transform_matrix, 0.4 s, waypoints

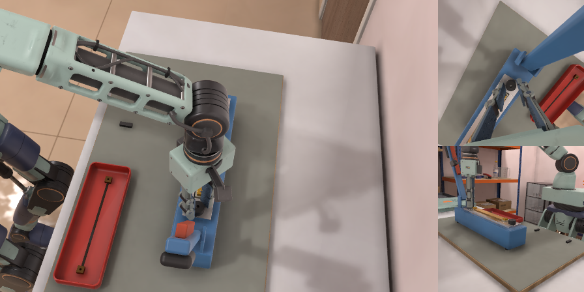R 593 -130 128, 0 -1 -100, -67 -74 1, 31. Base. Camera 635 -595 988, -2 58 -82, 99 14 7
matrix: 0.739 -0.674 -0.004 0.593 -0.674 -0.739 -0.007 -0.130 0.001 0.008 -1.000 0.128; gripper: 0.031
base: 0.000 0.000 0.000

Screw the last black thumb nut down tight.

matrix: 0.806 -0.593 -0.002 0.593 -0.593 -0.806 -0.004 -0.130 0.001 0.004 -1.000 0.127; gripper: 0.017
